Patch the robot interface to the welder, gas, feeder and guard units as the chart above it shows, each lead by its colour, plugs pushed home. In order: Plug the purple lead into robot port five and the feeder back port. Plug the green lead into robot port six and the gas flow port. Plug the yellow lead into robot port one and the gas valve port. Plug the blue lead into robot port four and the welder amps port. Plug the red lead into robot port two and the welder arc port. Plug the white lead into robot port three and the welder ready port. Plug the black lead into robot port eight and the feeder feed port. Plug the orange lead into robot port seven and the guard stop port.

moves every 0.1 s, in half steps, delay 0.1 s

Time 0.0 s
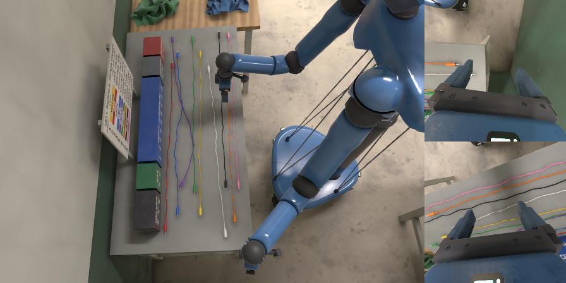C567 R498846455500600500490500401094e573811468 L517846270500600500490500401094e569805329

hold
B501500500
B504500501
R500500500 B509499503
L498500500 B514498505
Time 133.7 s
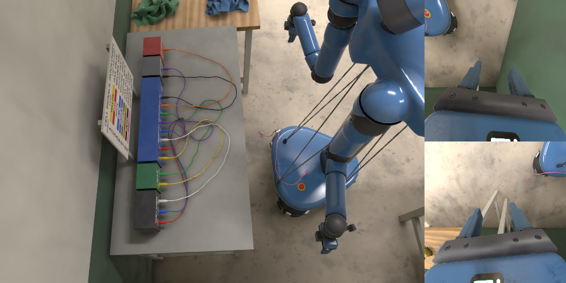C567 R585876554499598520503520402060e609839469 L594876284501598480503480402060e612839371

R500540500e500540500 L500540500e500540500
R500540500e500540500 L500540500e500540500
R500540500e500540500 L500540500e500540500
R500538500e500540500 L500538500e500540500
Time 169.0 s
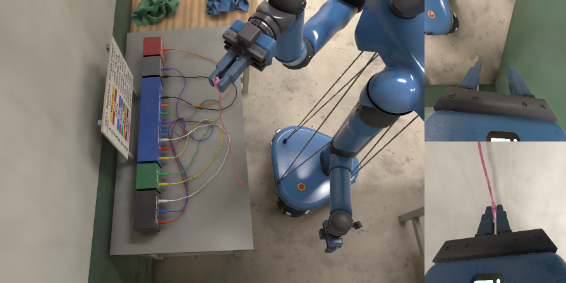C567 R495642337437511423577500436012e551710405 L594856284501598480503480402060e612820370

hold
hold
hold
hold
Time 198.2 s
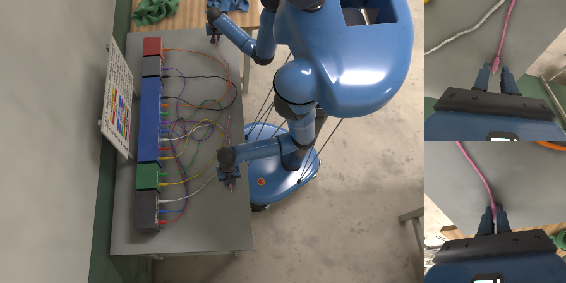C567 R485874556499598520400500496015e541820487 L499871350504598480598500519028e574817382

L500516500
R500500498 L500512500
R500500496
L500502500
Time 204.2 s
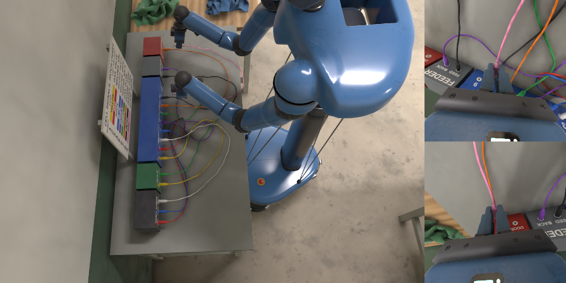C567 R435860531480598501498500400012e518816496 L437861465478594527507529405012e514809402

R466522459498492502500 L464522543502508500500
R467520467500494500500 L465518533500506502500
R477514479500496500500 L475512519500504502500
R488508490 L486506507
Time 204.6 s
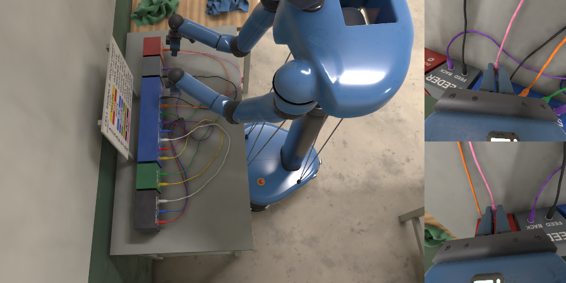C567 R428865524480598499503500400012e515815495 L430865473479594528503530405012e506803408

R494502496 L494502502
R496500498 L498502500
hold
hold
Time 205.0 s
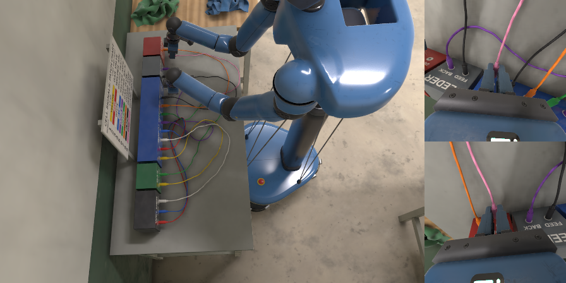C567 R427865523480598499503499400012e514814495 L429866473479593529503530405012e505802408

hold
R494500500 L494498502
R488498500502498500500 L488498502
R486498499 L486498499
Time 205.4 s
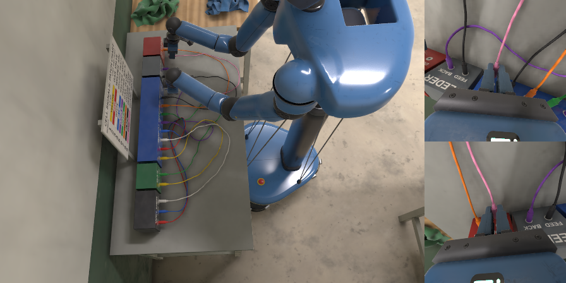C567 R426865523480598499503500400012e513814495 L427866473479593529503530405012e504801409

R488500500 L486500497500500498500
R488500500 L486500499
R486498499 L486498499
R482498499 L482500499
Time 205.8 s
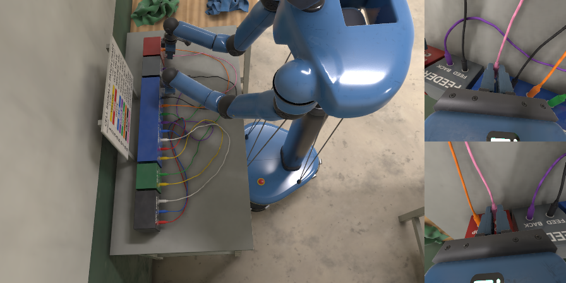C567 R423865523480598500504500400012e510813496 L425866473480594529503530405012e501798410

R478500499 L476500501
R472500501 L472500501
R470500501 L470500501
R470500501 L470500501
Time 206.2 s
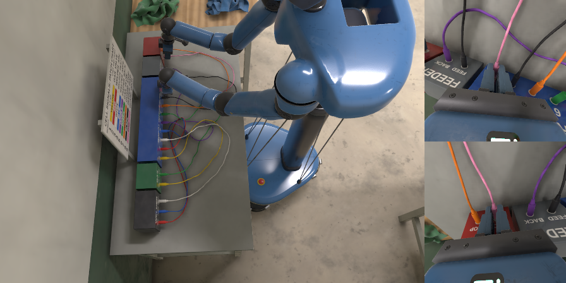C567 R421865523481598499504500400012e506811497 L422866473481594528503530405012e496794412

R468500501 L468500503
L472500503
hold
hold
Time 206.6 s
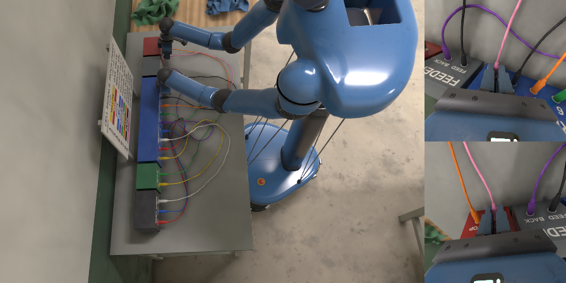C567 R421865523482598499503500400012e505810497 L421866473481594528503529404012e495792413

R468500501
R468500501
R472500501
R470500501
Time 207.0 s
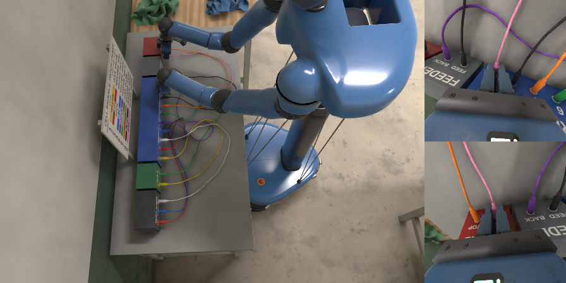C567 R420865523482598500503500400012e504810497 L421866473481594528503529404012e495792412

hold
R468500501
hold
hold
hold
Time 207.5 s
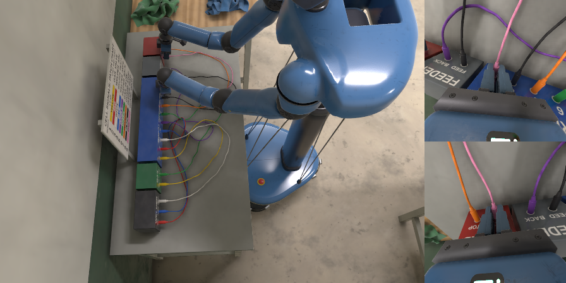C567 R420865523483598499503500400012e504810497 L421866473481594528503529404012e495792412

R480500501 L482500501
R490500502 L492500502
R498498500 L500500502
R504498500 L504500500
